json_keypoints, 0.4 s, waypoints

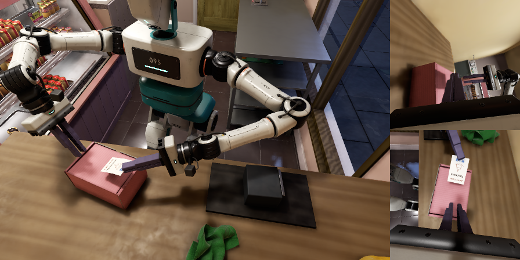R 535 -70 173, 2 37 -93, 100 4 4, 12. L 523 104 168, 53 -83 -21, 1 -24 97, 0. Base. Camera 812 452 767, -63 -27 -73, -40 91 1
{"right": {"points": [532.3, -115.2, 284.4, 519.0, -70.9, 172.5, 551.1, -69.7, 173.8]}, "left": {"points": [459.8, 203.1, 192.8, 523.0, 101.7, 177.9, 522.9, 106.5, 158.4]}, "base": [0.0, 0.0, 0.000]}

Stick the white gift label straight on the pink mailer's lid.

{"right": {"points": [532.4, -115.5, 284.3, 519.0, -71.1, 172.5, 551.1, -69.8, 173.8]}, "left": {"points": [454.7, 138.4, 175.3, 518.1, 37.2, 160.2, 518.0, 42.0, 140.8]}, "base": [0.1, -0.1, 0.000]}
